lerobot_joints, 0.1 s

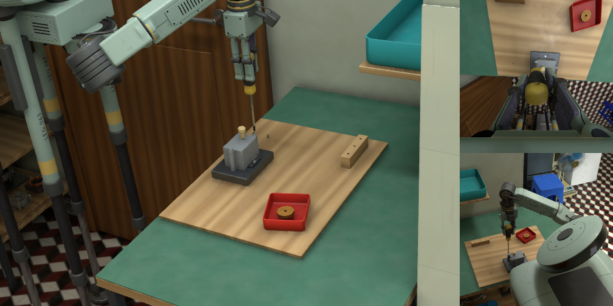R joints 51 111 -63 101 -62 109 57, 650 38 266, 0 0 -100, 5 -100 0, 31. Torso joints 611. Base. Camera 1503 -1283 1008, -49 70 -52, 85 52 -11
{"j1.pos": 51.2, "j2.pos": 111.3, "j3.pos": -63.5, "j4.pos": 101.5, "j5.pos": -62.2, "j6.pos": 109.5, "j7.pos": 57.2, "grip.pos": 26, "t1.pos": 611.4, "forward.pos": 0.0, "left.pos": 0.0, "turn_left.pos": 0.0}

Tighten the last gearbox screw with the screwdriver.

{"j1.pos": 50.7, "j2.pos": 110.4, "j3.pos": -62.7, "j4.pos": 101.9, "j5.pos": -62.8, "j6.pos": 110.1, "j7.pos": 27.2, "grip.pos": 0, "t1.pos": 612.1, "forward.pos": -0.1, "left.pos": -0.2, "turn_left.pos": 0.0}
